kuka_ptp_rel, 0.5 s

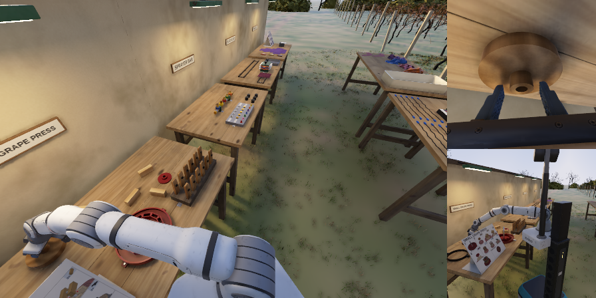R joints -47 81 42 24 27 143, 611 652 52, 23 51 -83, -91 41 0, 54. Torso joints 605. Base. Camera -4 108 844, 64 -38 -67, -50 -86 0

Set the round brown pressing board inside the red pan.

PTP_REL {A1 -0.01, A2 1.06, A3 -0.84, A4 0.19, A5 -0.22, A6 -0.20}
